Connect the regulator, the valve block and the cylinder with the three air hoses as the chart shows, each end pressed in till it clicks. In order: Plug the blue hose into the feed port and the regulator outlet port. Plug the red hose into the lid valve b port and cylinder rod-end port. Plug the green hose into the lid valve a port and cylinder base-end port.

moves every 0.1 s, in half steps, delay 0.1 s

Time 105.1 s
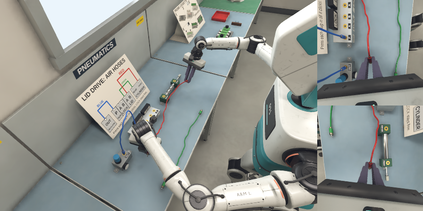C549 R534715490471595489428486568014e628654490 L476716367499597524596508472014e521657291

R485490512480518527500 L507490551528490496500
R485490512480520527500 L507490551528488496500
R485490510480520527500 L508492550529488498500
R485490510483520528500 L510492554529490498500
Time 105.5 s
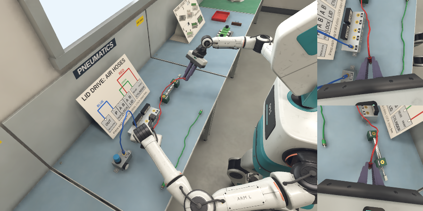C549 R530713493451585481442484580014e637655490 L477714378498590544598510482014e522662289

R485490510483520528500 L509492557528490496500
R483492513480518527500 L509492558528488496500
R483492513480518527500 L508492561531488497500
R484492515480520527500 L509492563531488497500
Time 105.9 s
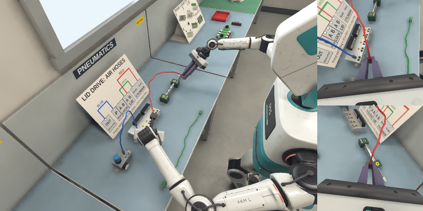C549 R527711496432570479458486590014e645655490 L479712391496579562599510493014e524668288

R483492513480520527500 L512492564531488497500
R480494514482520526500 L512492570531488497500
R479496512482520526500 L511494575531488497500
R477498513482520526500 L512494581530488495500
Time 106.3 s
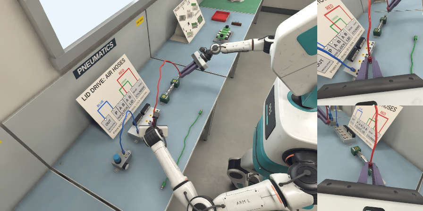C549 R522709498416552482474493596014e649656489 L482710407492563578600508504014e526675291

R475500514482518526500 L511494586531488497500
R472508511486514520500 L508496595533488496500
R471514509492510512500 L504498601533488496500
R476516505496506506500e480518499 L492508586523490498500
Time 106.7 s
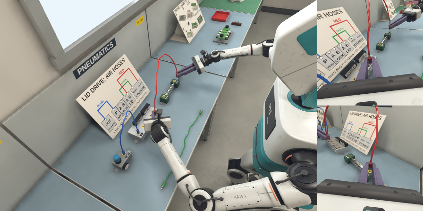C549 R517711501408537487486500599014e647663488 L484709428487543589599501514014e530684302

R482516503e480512499 L481518563515492499500
R490510502 L480522538
R498510501 L487522518
R500504500 L495514504
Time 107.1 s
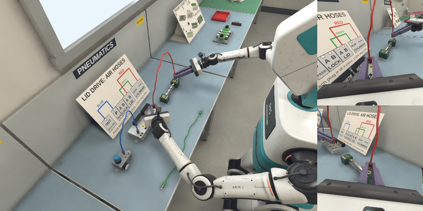C549 R514714502408536488487500599014e644665488 L480714437484537592598500517014e533687313

hold
hold
hold
R499506498500498504500 L501506502
R499514498499498509500 L501514502
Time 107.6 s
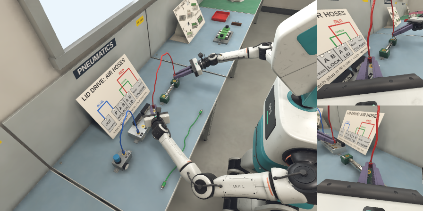C549 R514714501408536487487500599014e644666488 L480714437484537591598500518014e533687314

R500518500500500506500 L501516502
R501512502 L501512502
R500510500 L500512500
R500514500 L499514498498500501500
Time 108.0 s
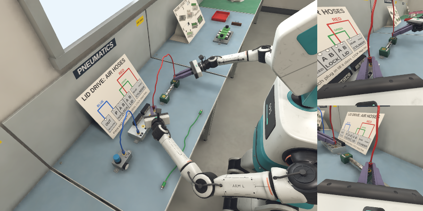C549 R514717501406533487486500599014e644670487 L480717438484537591598500517014e535688315

R500516500499500498500 L499516498
R500522500 L499522498496500500500
R500526500500500496500 L499528498
R501532502502500493500 L499532498493500498500
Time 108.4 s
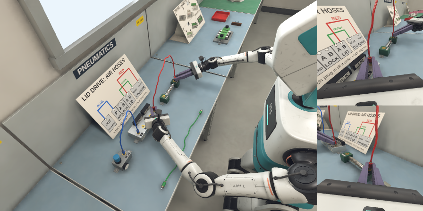C549 R514718501406532487486500599014e643671486 L480719438483537591598501518014e535689315

R501538502 L499538498492500497500
R501542502501500491500 L499542498
R501546502 L499548496
R501542502 L499548496490500497500
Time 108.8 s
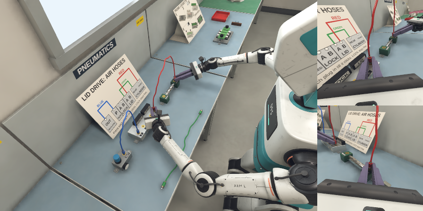C549 R514720501406533487486499599014e643672486 L480720438483537591598501518014e536689316

hold
hold
R501532502500502494500 L499532498490502497500
R501522502500502496500 L499522498493502498500
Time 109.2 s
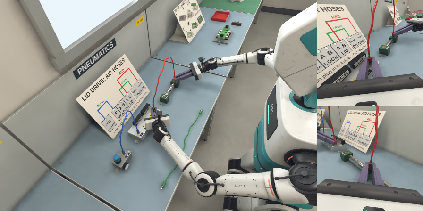C549 R514720501406532487486499599014e643672486 L480720438483536592598501518014e536689316

R500512500499500498500 L499512498495502498500
R500504500 L499504498497500499500
R498500501500500500500 L500500500500500500500
R498496501 L500496500
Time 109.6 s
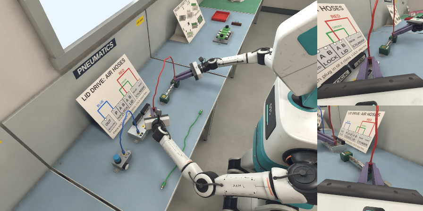C549 R514720501406532487486500599014e644672486 L480720438484537592598500518014e535690315

R498494501 L500494500
hold
hold
R500494500501500502510 L500494500502500499510
